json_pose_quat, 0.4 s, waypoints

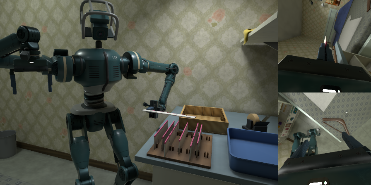R 307 -370 1048, 0 0 -100, 0 -100 0, 110. L 245 222 875, 54 -83 16, 8 -13 -99, 3. Base. Camera 1161 -403 1180, -84 51 -18, 52 86 2
{"right": {"position": [0.307, -0.370, 1.048], "rotation": [0.000, 1.000, 0.000, 0.000], "gripper": 0.110}, "left": {"position": [0.245, 0.222, 0.875], "rotation": [0.217, -0.185, 0.623, -0.729], "gripper": 0.003}, "base": [0.000, 0.000, 0.000]}

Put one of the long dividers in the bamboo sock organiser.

{"left": {"position": [0.267, 0.242, 0.922], "rotation": [0.051, -0.058, 0.750, -0.657], "gripper": 0.000}}
